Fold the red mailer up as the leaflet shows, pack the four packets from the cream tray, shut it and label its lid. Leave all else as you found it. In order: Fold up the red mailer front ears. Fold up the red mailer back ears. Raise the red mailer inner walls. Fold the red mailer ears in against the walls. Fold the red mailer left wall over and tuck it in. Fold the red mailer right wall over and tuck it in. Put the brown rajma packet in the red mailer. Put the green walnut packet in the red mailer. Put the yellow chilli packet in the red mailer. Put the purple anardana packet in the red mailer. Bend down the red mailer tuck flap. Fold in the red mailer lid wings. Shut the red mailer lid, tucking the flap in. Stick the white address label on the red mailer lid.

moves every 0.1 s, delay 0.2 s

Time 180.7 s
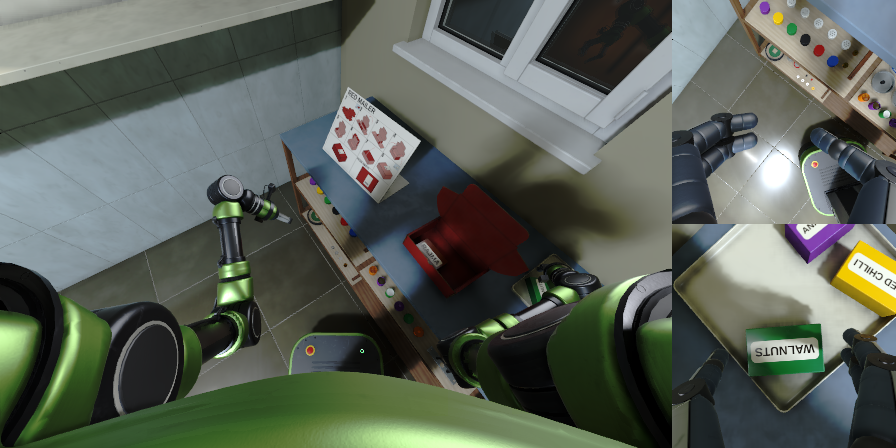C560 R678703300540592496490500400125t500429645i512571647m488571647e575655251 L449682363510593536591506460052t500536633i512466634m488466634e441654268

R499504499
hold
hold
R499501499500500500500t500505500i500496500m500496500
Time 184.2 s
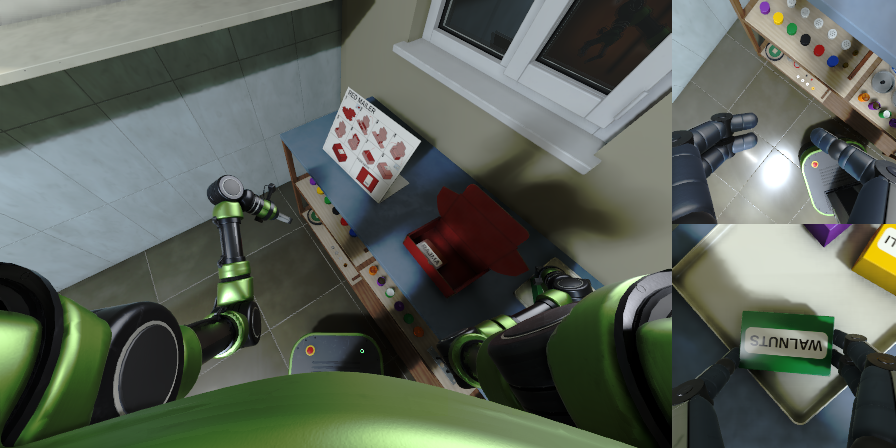C560 R678708300540591497490501400090t500448645i512556647m488553648e575655251 L449683363510593536591506460052t500536633i512466634m488466634e441654268

R479445488500494500500
R460457476500489500500
R444474467500485500500
R434485462500482500500
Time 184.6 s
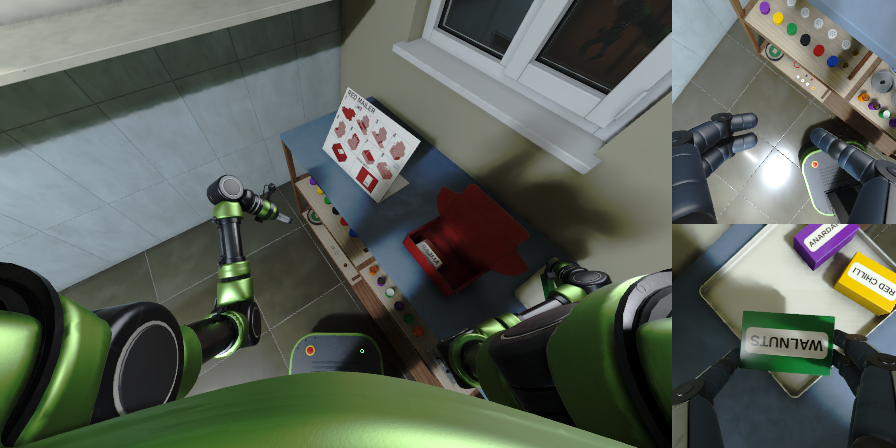C560 R677692299540591497492500400090t500448645i512557647m488553647e574655250 L449682363510593536591506460052t500536633i512466634m488466634e441654268

R430493460500481500500
R429496460500480500500
R427498463500480500500
R426499471500480500500
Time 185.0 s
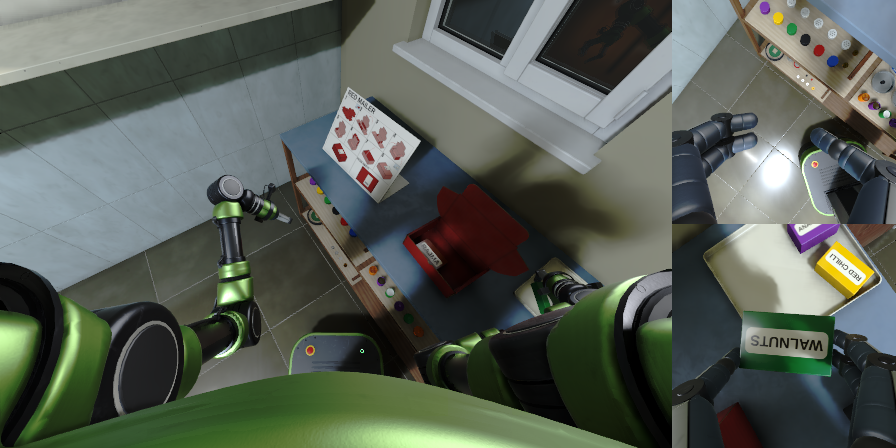C560 R658686289541591504510500400090t500448645i512557647m488553647e558657244 L449682363510593536591506460052t500536633i512466634m488466634e441654268

R429499494500481500500
R436499519500483501500
R450500545500486501500
R462501561500490501500
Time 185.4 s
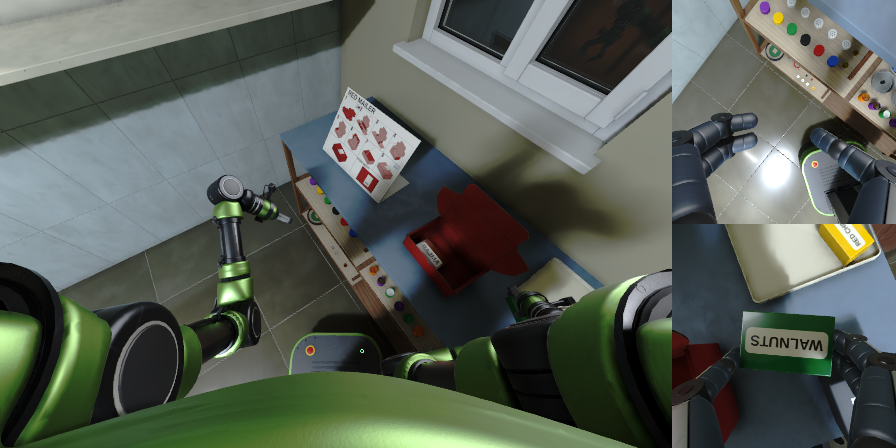C560 R636685280539591513531500405090t500448645i512557647m488554647e537655240 L449682363510593536591506460052t500536633i512466634m488466634e441654269

R472501571500493500500
R476501576501494500500
R477500578501495500500
R478500577501495500500
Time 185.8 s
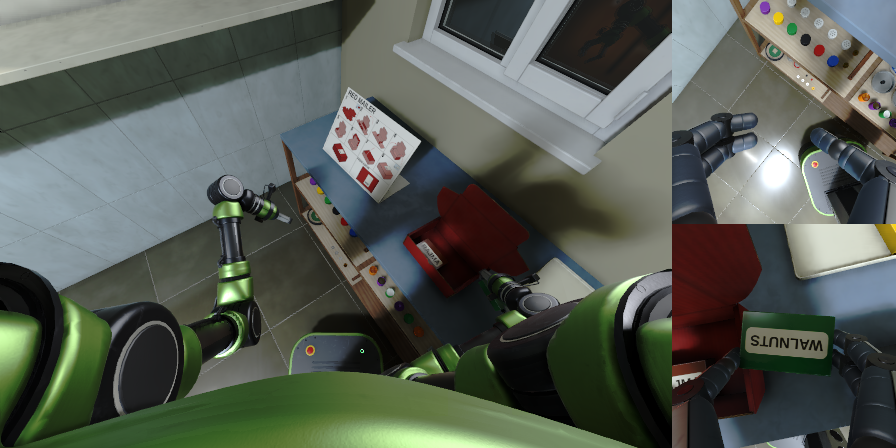C560 R622686297537591517542499409090t500448645i512557647m488554647e535654232 L449683363510593536591506460052t500536633i512466634m488466634e442654269

R480500569501495500500
R483500558
R488499538
R493499520t500521499i500480500m500484500
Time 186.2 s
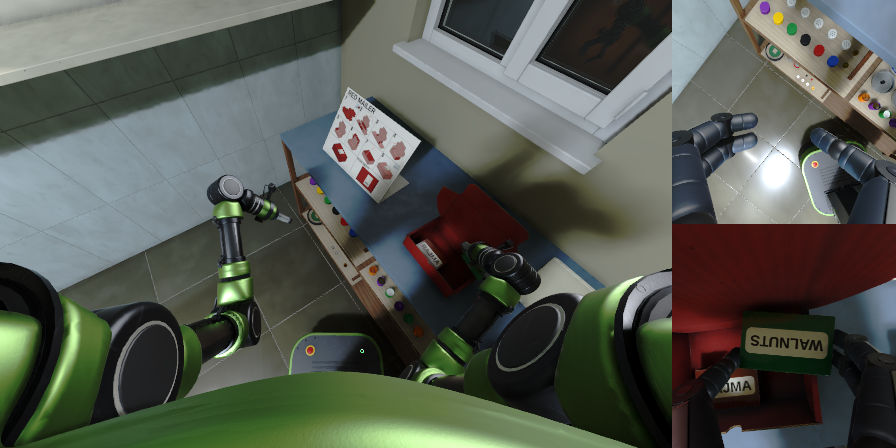C560 R616686321536591518547499412090t500448645i512557647m488554647e547656233 L449683363510593536591506460052t500536633i512466634m488466634e441654268

R497499508
R499499502501499501500
hold
hold
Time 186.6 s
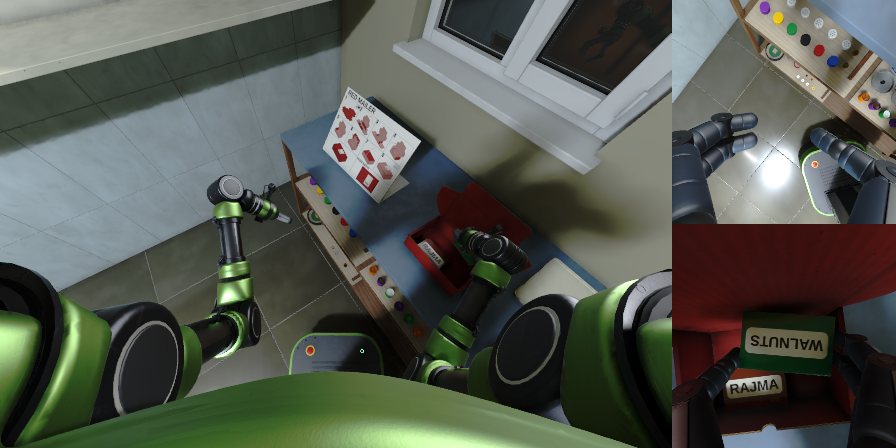C560 R613686330536591519549499413090t500448645i512556647m488553647e551657237 L449683363510593536591506460052t500536633i512466634m488466634e442654268

hold
hold
R499502502501490500500
R498507505501481499500
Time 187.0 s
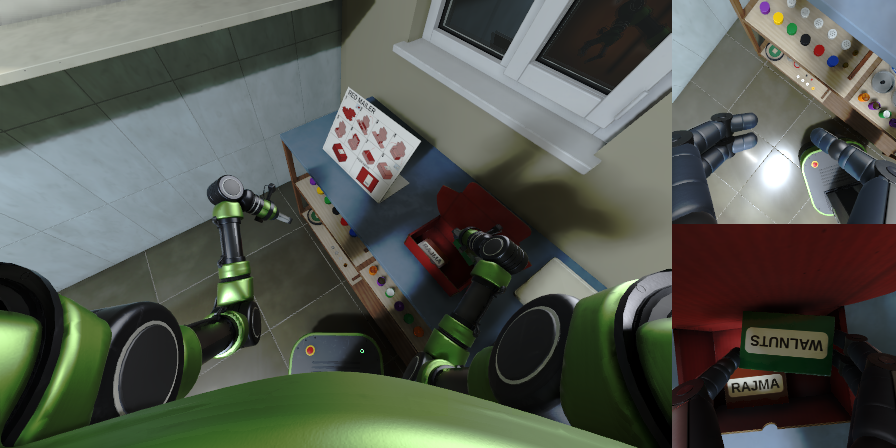C560 R613686330535592520549500413090t500448645i512556647m488553647e551657237 L449683363510593536591506460052t500536633i512466634m488466634e441654268

R498523505500481500500
R498538503500487500500
R498548501
R499548499
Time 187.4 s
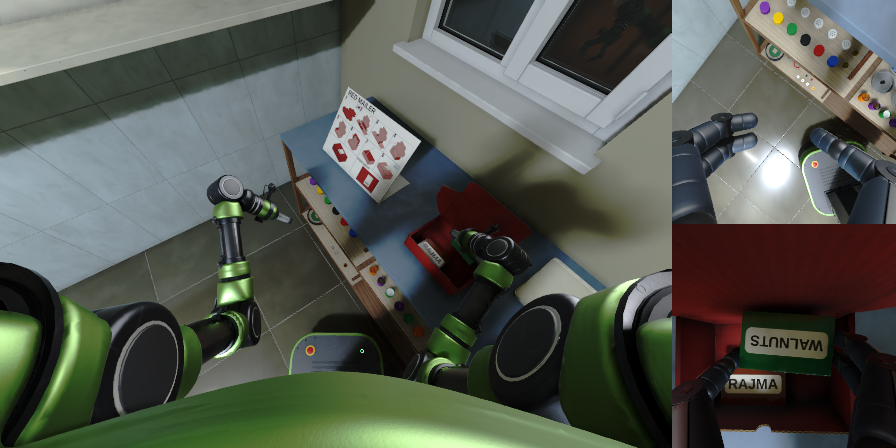C560 R612688332532591525561500421090t500448645i512556647m488553647e552657238 L449683363510593536591506460052t500536633i512466634m488466634e442654268

R499541498
R499533498
R499521499
hold
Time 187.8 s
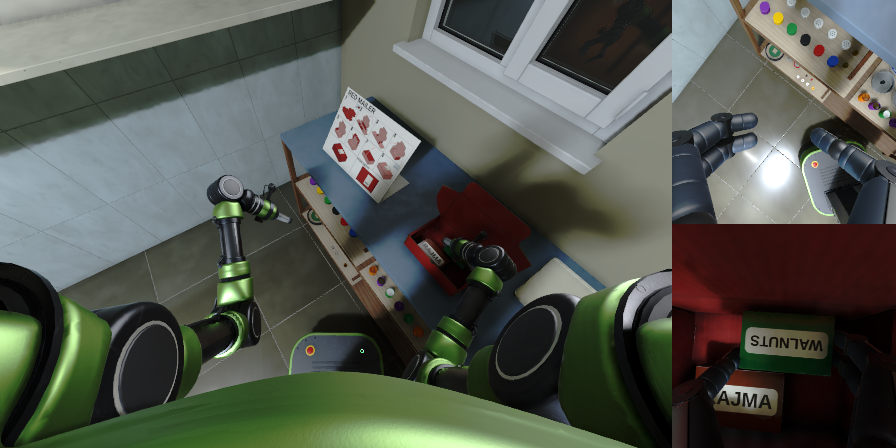C560 R612703332531591526565500424090t500448645i512556647m488553647e551657238 L449683363510593536591506460052t500536633i512466634m488466634e441654268

hold
hold
hold
R500500499499500500500t500511500i500490501m500492500
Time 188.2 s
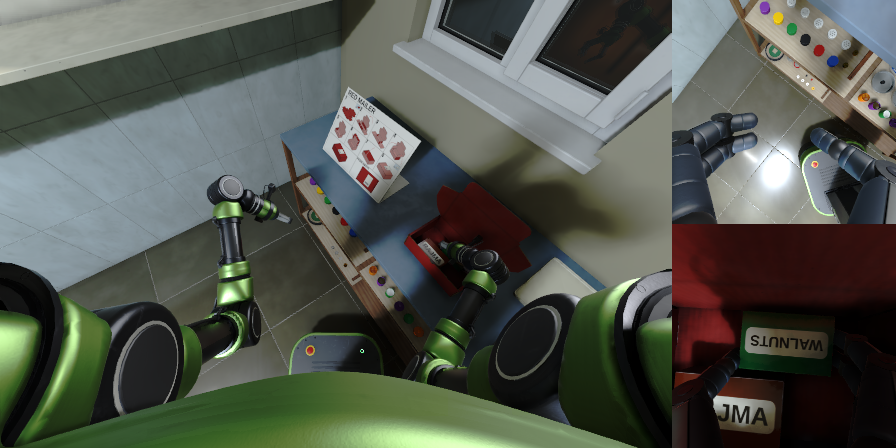C560 R612708332531591527565500424090t500448645i512556647m488553647e551657237 L449683363510593536591506460052t500536633i512466634m488466634e442654268

R501500499498500501500t500500501i500500501m500500501
R500500499499500500500t500499500i500501500m500501500
R500498499500500499500t500498500i500502500m500502500
R500486499501500499500t500497500i500503500m500503500
R500471499t500492500i500505500m500506500
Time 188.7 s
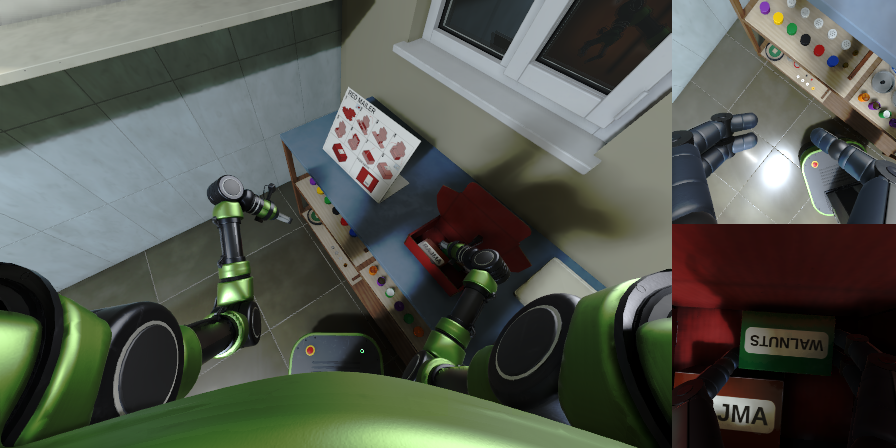C560 R612708332530592526565500424094t500446645i512558647m488555648e552657238 L449683363510593536591506460052t500536633i512466634m488466634e442654268

R500456499
R500447499t500496500i500500499m500502499
R500447499i500497499
R500453499
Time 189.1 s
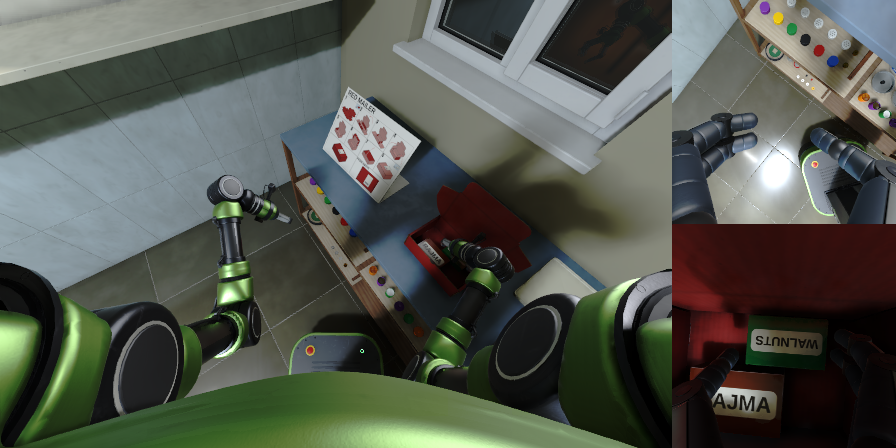C560 R612702332531591527565500424105t500439645i512563647m488560648e551657238 L449682363510593536591506460052t500536633i512466634m488466634e441654268

R500468499i500499500
R500482499
hold
hold
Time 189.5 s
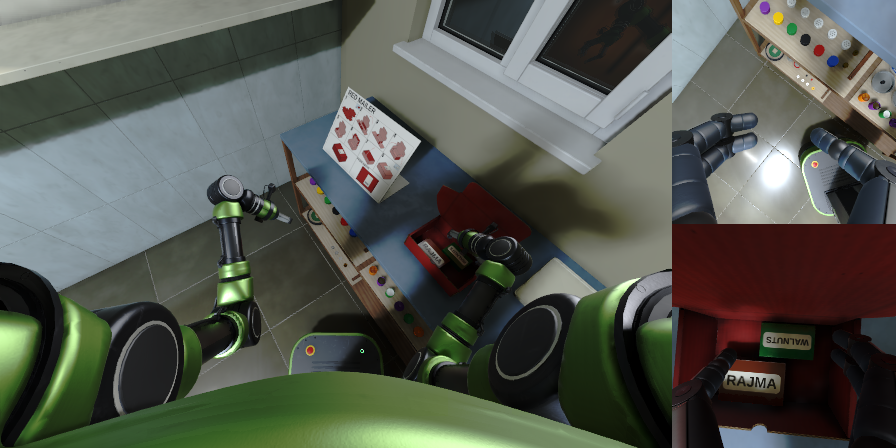C560 R612687332531591527565500424105t500438645i512560646m488560647e553657239 L449683363510593536591506460052t500536633i512466634m488466634e442654268

hold
hold
R505498484500501500500t500505500i500495500m500496500
R511497467499502501500t500513500i500487500m500488500
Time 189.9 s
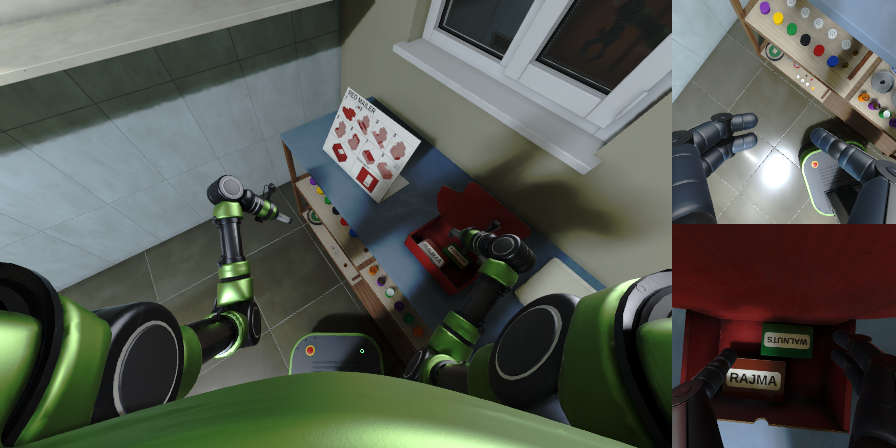C560 R612685332531591527565500424105t500438645i512560646m488560647e553657240 L449683363510593536591506460052t500536633i512466634m488466634e442654268

R517497447498503502500t500513500i500487500m500488500
R521498434497503503500t500513500i500487500m500488500
R524499427497504503500t500502500i500498500m500499500
R526500424497504503500t500509500i500493500m500493500
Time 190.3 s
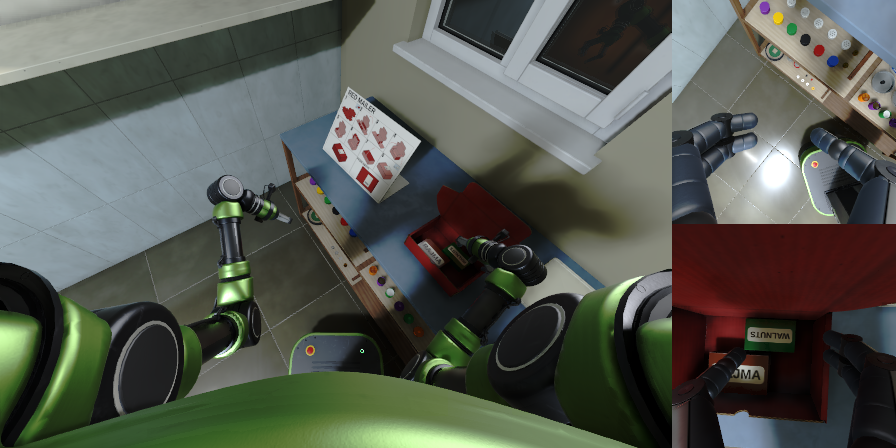C560 R615684322530592525564500423081t500450645i512548646m488549647e550657238 L449683363510593536591506460052t500536633i512466634m488466634e441654268

R529501424497504503500t500501500i500499500m500499500
R535502426497503503500t500509500i500493500m500493500
R544502433496501503500t500501500i500498500m500497500
R555503441t500506500i500495500m500495500
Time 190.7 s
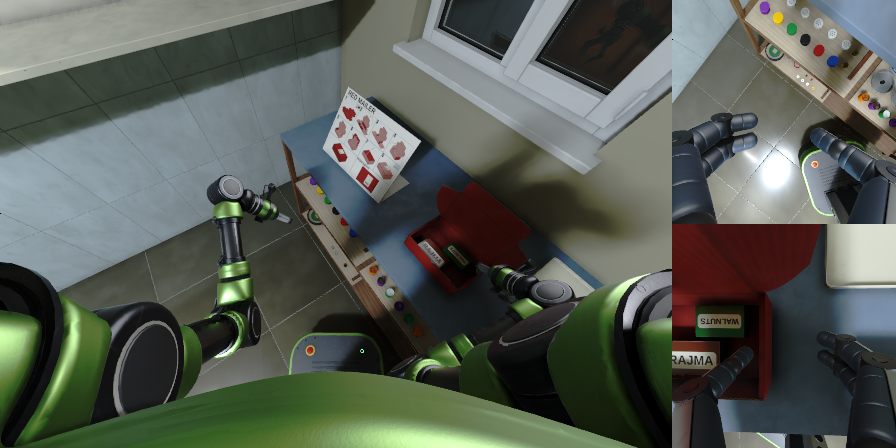C560 R624685299528594522561501420070t500457645i512543646m488544647e544656237 L449683363510593536591506460052t500536633i512466634m488466634e442654268

R565504453t500498500i500501500m500499500
R573504463499501498500i500501500
R577504471500501497500m500501500
R579504475500500496500
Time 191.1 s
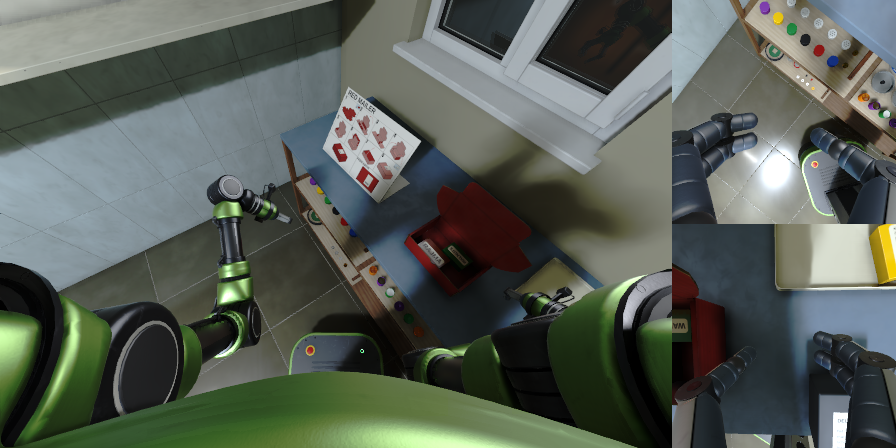C560 R638686282526595520560500420062t500461645i512540646m488540647e553657243 L449683363510593536591506460052t500536633i512466634m488466634e442654268

R580504478499499496500
R580504479498498497500
R580503479497496498500
R577504480496495499500
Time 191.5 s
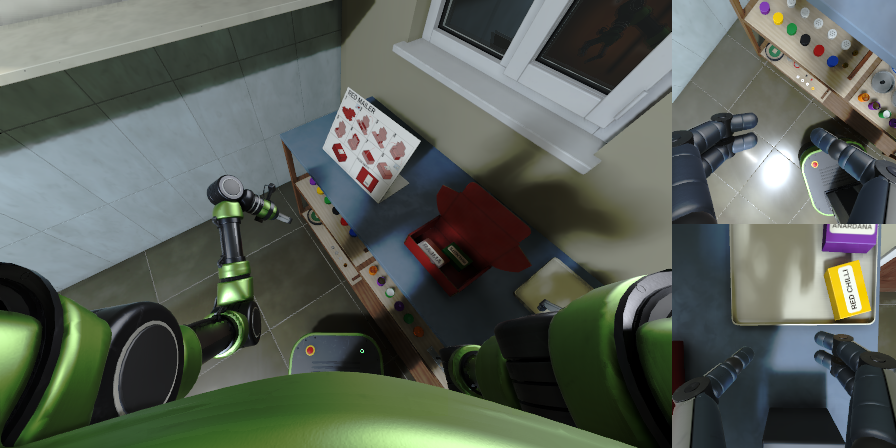C560 R665688273529594520561498420066t500458645i512541646m488541647e573655244 L449682363510593536591506460052t500536633i512466634m488466634e441654268

R567506482496494501500
R552508486496493503500
R532506491
R516503495
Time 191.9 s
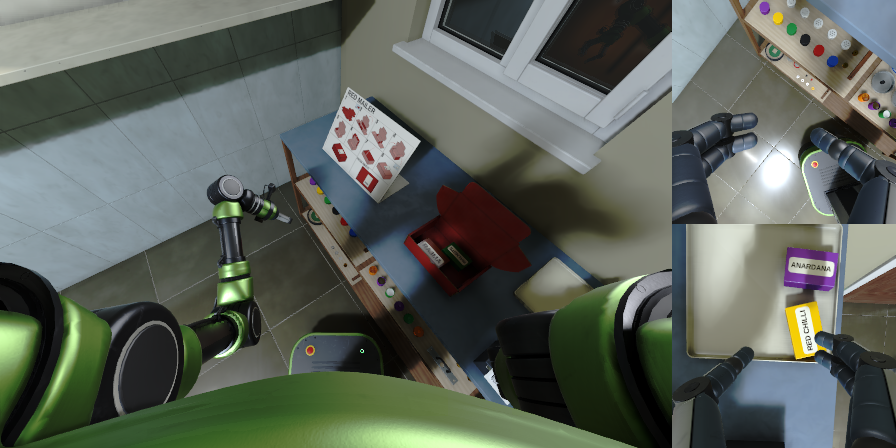C560 R688690267527595518565496424066t500458645i512541646m488541647e596648243 L449682363510593536591506460052t500536633i512466634m488466634e441654268

hold
hold
hold
hold
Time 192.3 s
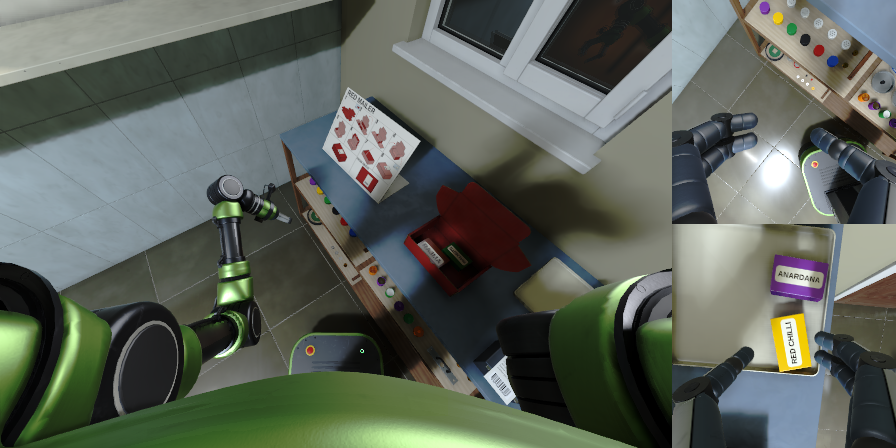C560 R694691265525595517568496427066t500458645i512541646m488541647e606642243 L449682363510593536591506460052t500536633i512466634m488466634e441654268

R507512499500497503500
R513524499499494506500
R514532499499493507500
R511533500
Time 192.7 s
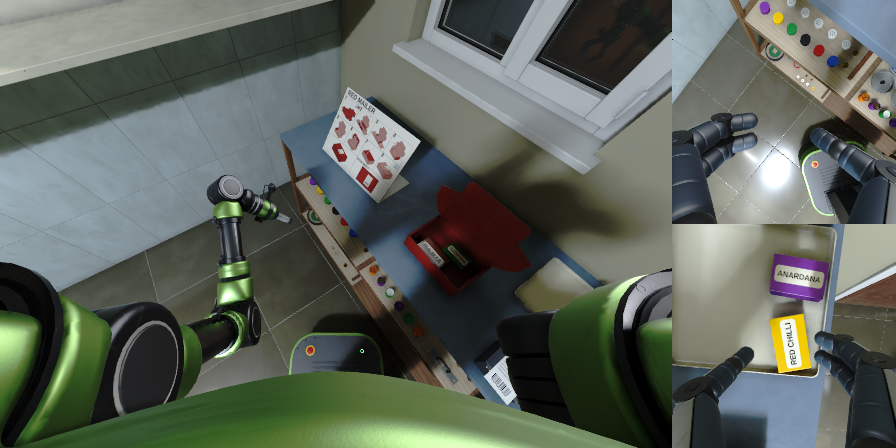C560 R696693265523596517569497427066t500458645i512541646m488541647e608641243 L449682363510593536591506460052t500536633i512466634m488466634e441654268

R505532500500497503500
R501529500
R499521499
hold
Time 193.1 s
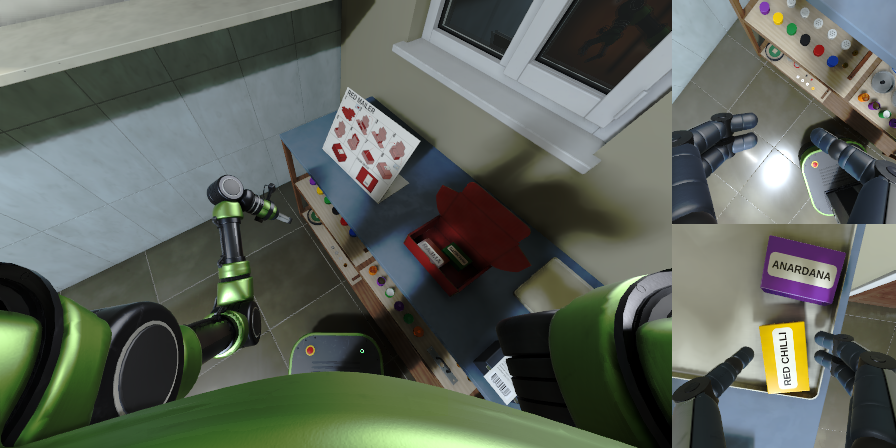C560 R699704265516597518573500431066t500458645i512541646m488541647e617634243 L449682363510593536591506460052t500536633i512466634m488466634e441654268

hold
hold
hold
hold
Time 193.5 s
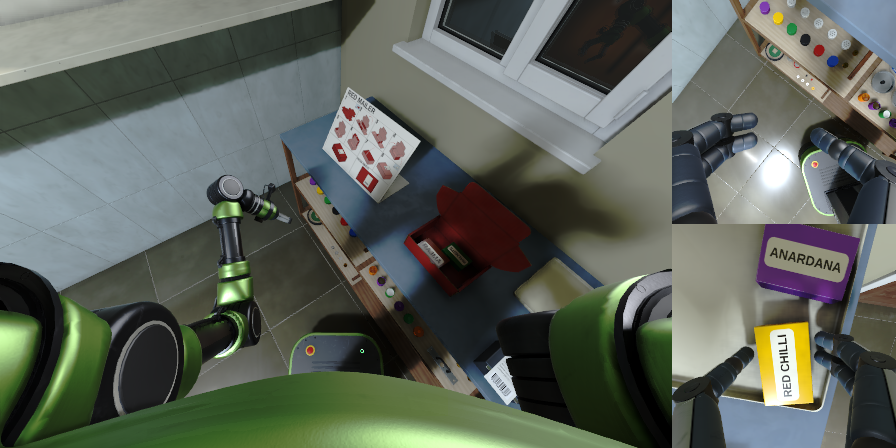C560 R699708265516597518573501432066t500458645i512541646m488541647e619632243 L449682363510593536591506460052t500536633i512466634m488466634e441654268

hold
hold
hold
R498498499
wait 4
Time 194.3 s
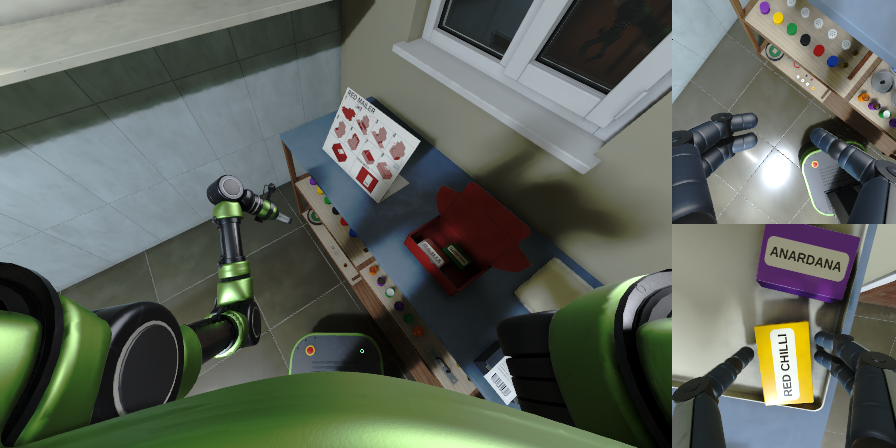C560 R699708265516597518573500432066t500458645i512541646m488541647e619632243 L449682363510593536591506460052t500536633i512466634m488466634e441654268

Rt500505500i500495500m500495500
hold
Rt500505500i500495500m500495500
Rt500505500i500495500m500495500
Rt500505500i500495500m500495500
Rt500505500i500495500m500495500
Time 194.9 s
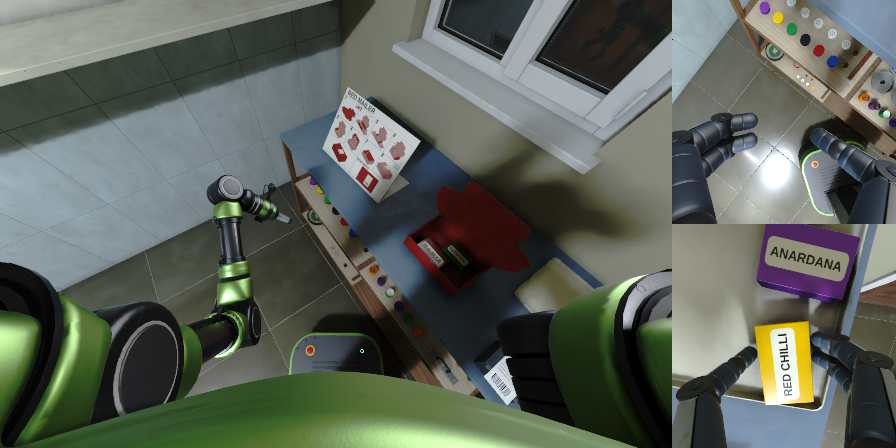C560 R699708265516597518573500432058t500462645i512537646m488537647e619632243 L449682363510593536591506460052t500536633i512466634m488466634e441654268

Rt500501500i500499500m500499500
Rt500508498i500494499m500494499
R499499500t500516496i500489498m500488498
Rt500521494i500485496m500484496
Rt500519495i500484497
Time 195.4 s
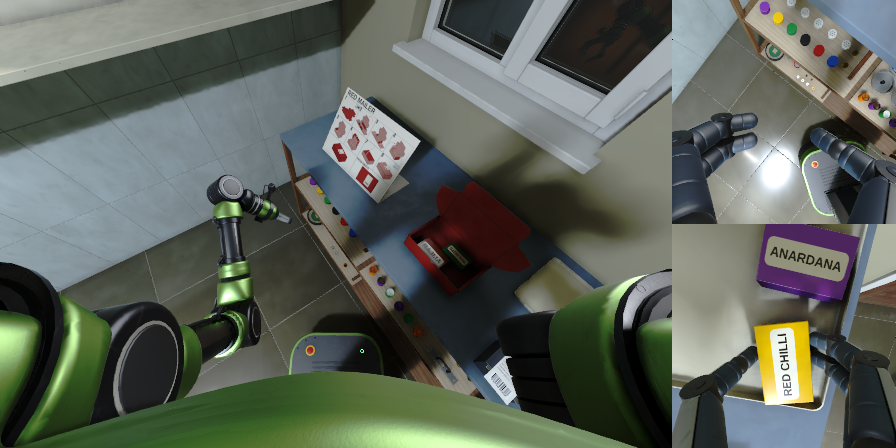C560 R699708265516597518573500432052t500465646i512534647m488534647e619632243 L449682363510593536591506460052t500536633i512466634m488466634e441654268

Rt500519495i500483496m500483496
hold
Ri500484497
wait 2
R499484499
R499468499500500499500
R497449499500504495500
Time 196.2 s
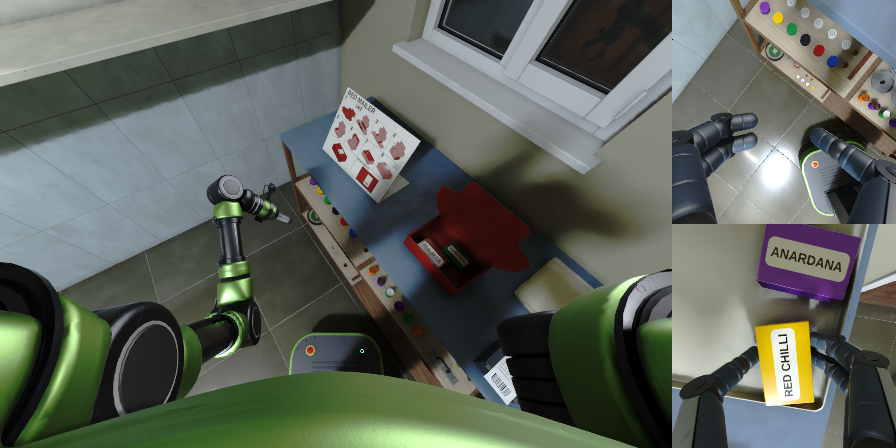C560 R699708265516597518573500432049t500468645i512533646m488533646e619632243 L449682363510593536591506460052t500536633i512466634m488466634e441654268

R490440500501508492500
R470446505503511490500
R447460510504512492500
R429477515504511495500
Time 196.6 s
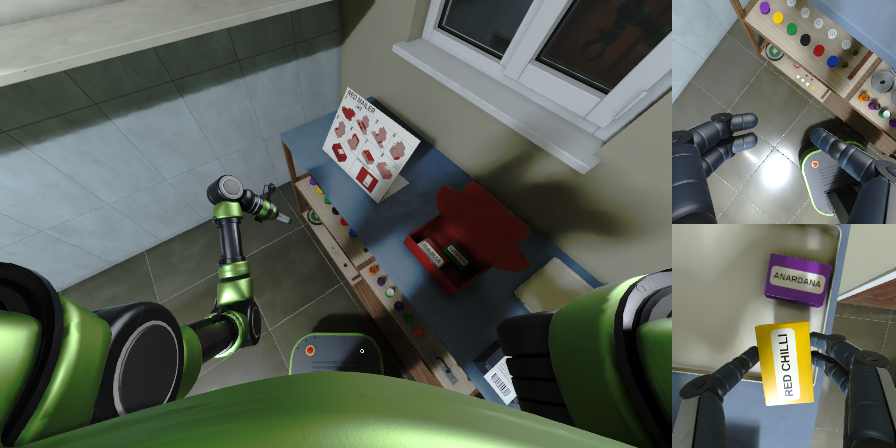C560 R698693266522596517569497428049t500468645i512533646m488533646e613637243 L449682363510593536591506460052t500536633i512466634m488466634e441654268

R420487517504509498500
R417494518503507501500
R416497518502505503500
R416498518501503505500
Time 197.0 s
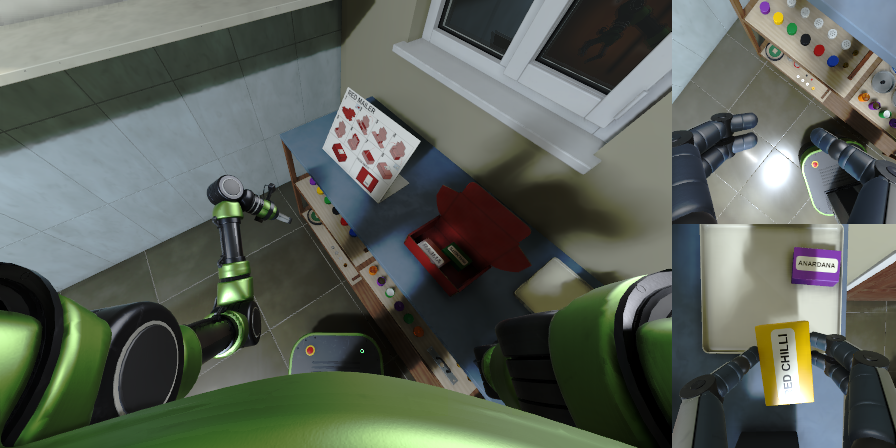C560 R678686270530594518560495420049t500468645i512533646m488533646e591650244 L449683363510593536591506460052t500536633i512466634m488466634e441654268

R416498519500502506500
R417498521498500507500
R419498525497499508500
R424499533497500507500
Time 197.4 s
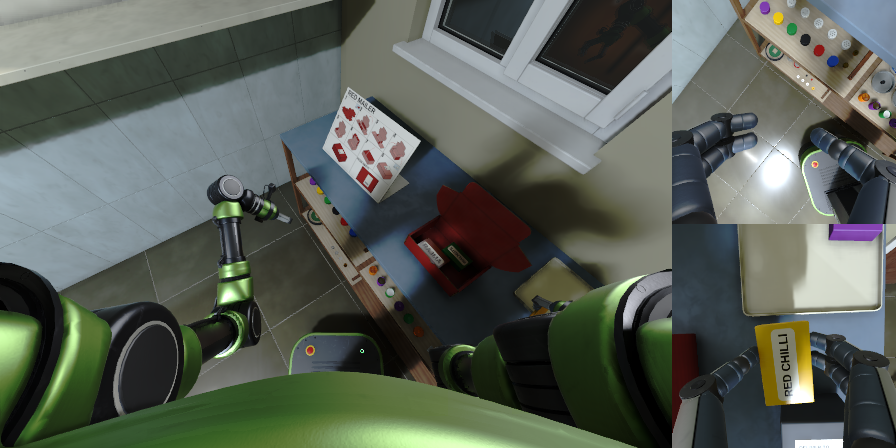C560 R652685277527595517557498418049t500468645i512533646m488533646e568656244 L449682363510593536591506460052t500536633i512466634m488466634e441654268

R429500542498501505500
R438500553499502503500
R445500561500502502500
R452500567501502501500
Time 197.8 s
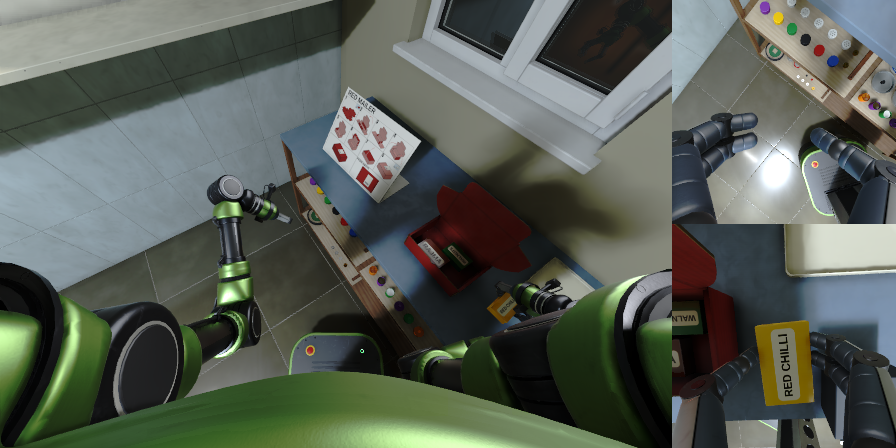C560 R629685288521597513557499418049t500468645i512533646m488533646e550657242 L449683363510593536591506460052t500536633i512466634m488466634e442654268

R455500571
R457501573502502500500
R457501574
R458500574502502500500
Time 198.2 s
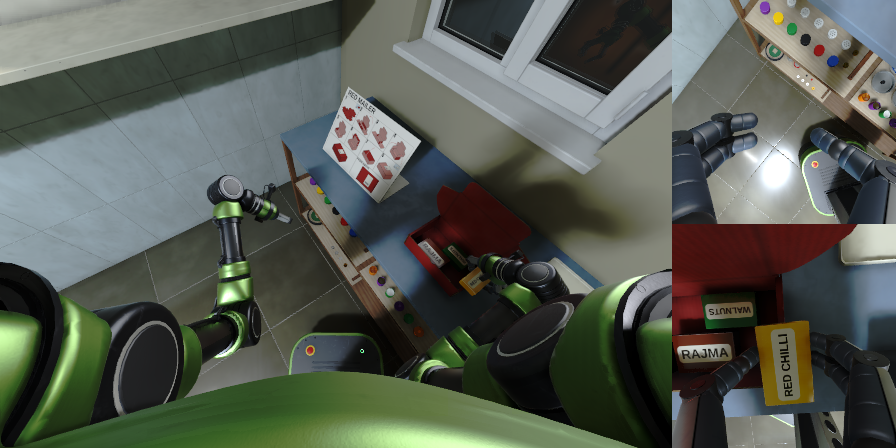C560 R614685309520597512555499417049t500468645i512533646m488533646e547656237 L449683363510593536591506460052t500536633i512466634m488466634e442654268

R458500573
R462500566
R468500556501501501500
R479499537
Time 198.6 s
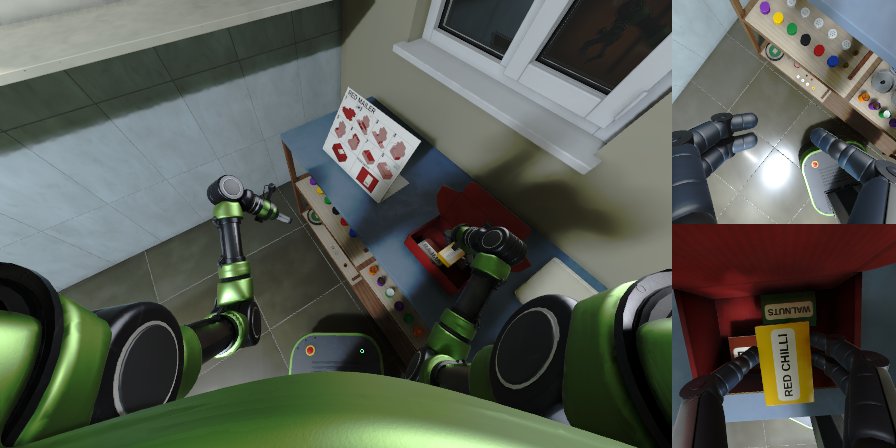C560 R601685332521597512553499415049t500468645i512533646m488533646e554657240 L449683363510593536591506460052t500536633i512466634m488466634e442654268

R488499520
hold
hold
hold
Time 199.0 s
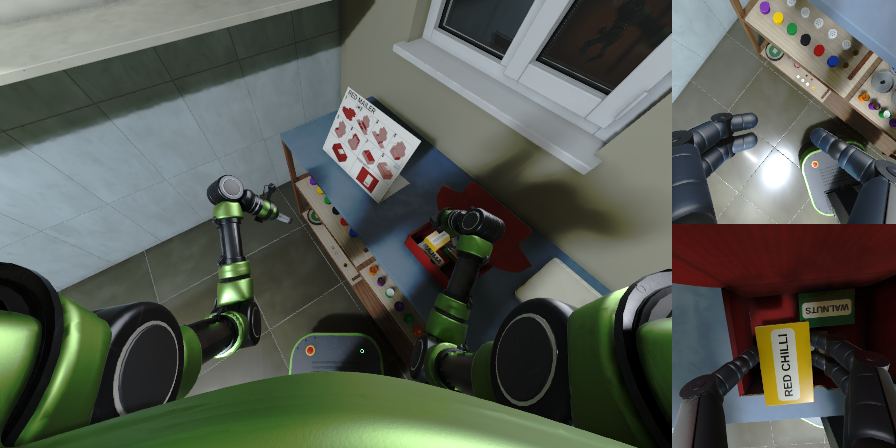C560 R595686344520597512553500415049t500468645i512533646m488533646e558657247 L449683363510593536591506460052t500536633i512466634m488466634e442654268

hold
hold
hold
R501500499
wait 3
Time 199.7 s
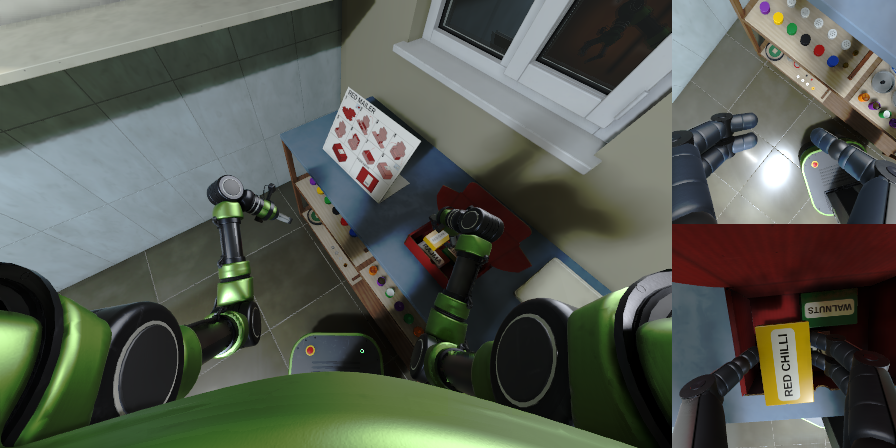C560 R594686344520597513553500415049t500468645i512533646m488533646e558657247 L449683363510593536591506460052t500536633i512466634m488466634e442654268

R500512499
R499525500
R499535500
R499537500
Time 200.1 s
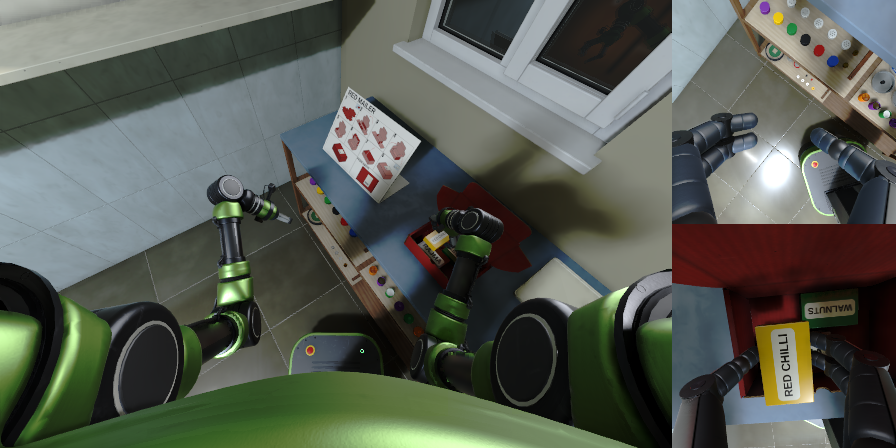C560 R595687344520597513553500415049t500468645i512533646m488533646e558657247 L449683363510593536591506460052t500536633i512466634m488466634e442654268

R499532499
R500525498
R500515499
hold
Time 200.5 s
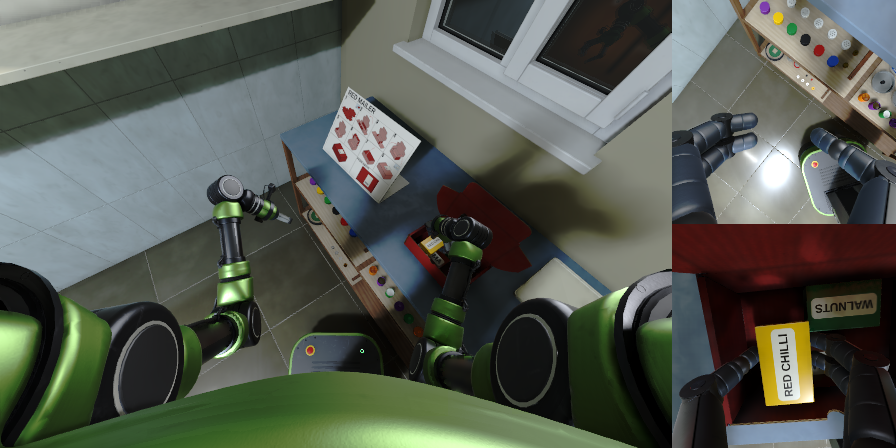C560 R594699345520597513553500415049t500468645i512533646m488533646e557657245 L449683363510593536591506460052t500536633i512466634m488466634e441654268

R500502499
hold
hold
hold
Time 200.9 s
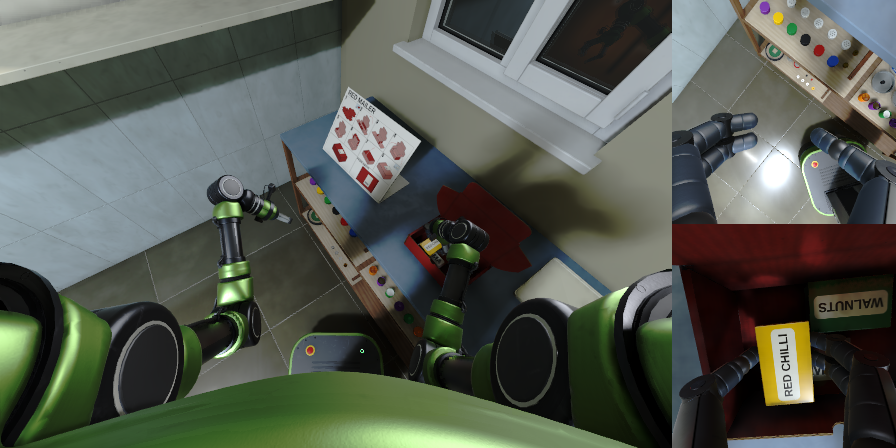C560 R594702345520597513553500415049t500468645i512533646m488533646e557657244 L449683363510593536591506460052t500536633i512466634m488466634e442654268

R500499499500500501500t500509499i500491499m500491499
R500499499499500501500t500501500i500499500m500499500
Rt500499500i500501500m500501500
R500497499500500499500t500498500i500503500m500503500
R500483499t500497500i500504500m500504500
R501466497t500492500i500508500m500508500
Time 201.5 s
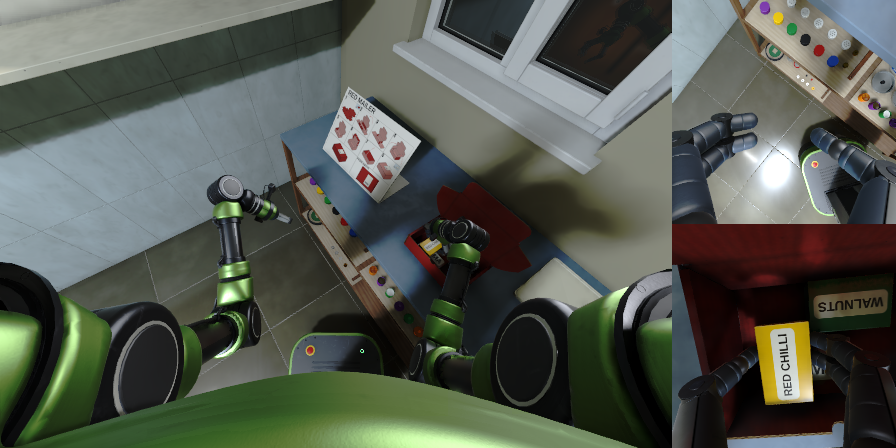C560 R594702345519597512553500415053t500465645i512535647m488535647e557657245 L449683363510593536591506460052t500536633i512466634m488466634e442654268

R506454488501502499500t500489500i500509500m500509500
R513453475501505499500
R523465457501508499500
R531480442501511498500
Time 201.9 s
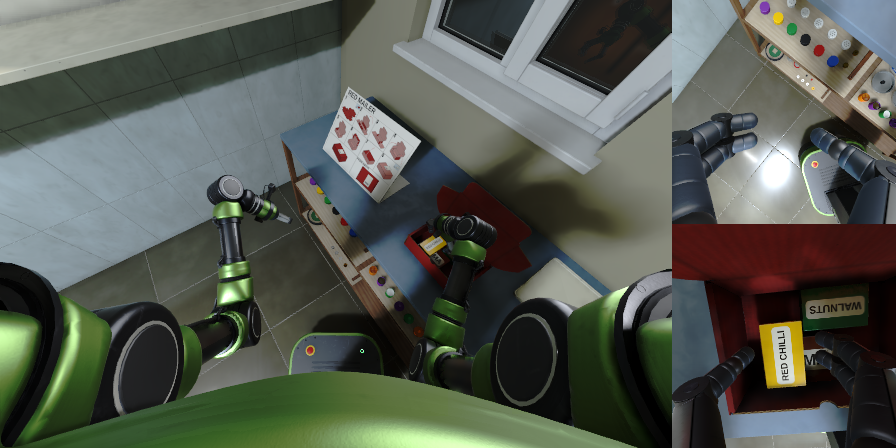C560 R595692343521597513552500415070t500456645i512543647m488543647e557657245 L449683363510593536591506460052t500536633i512466634m488466634e442654268

R536492432501513498500
R539497427501514498500
R540499426501514497500
R540500426501514497500
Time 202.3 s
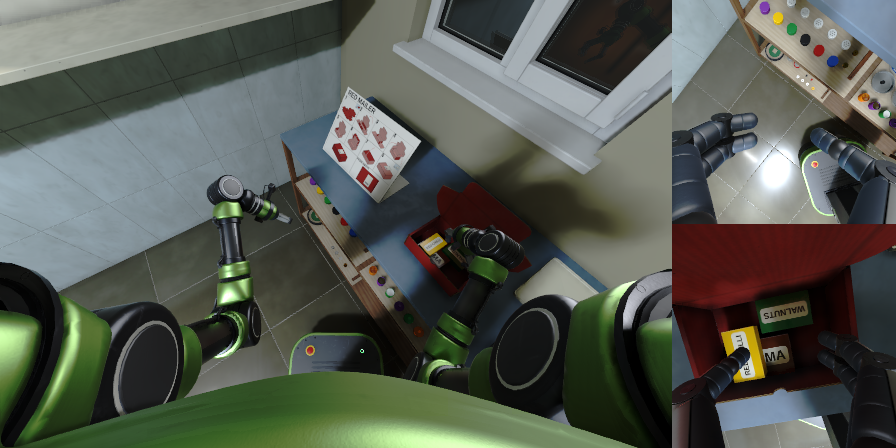C560 R605685326524596512542501409074t500453645i512545647m488545647e552657237 L449682363510593536591506460052t500536633i512466634m488466634e441654268

R541501426501515497500
R543501428501516497500
R549501434500519498500
R557501442500522498500
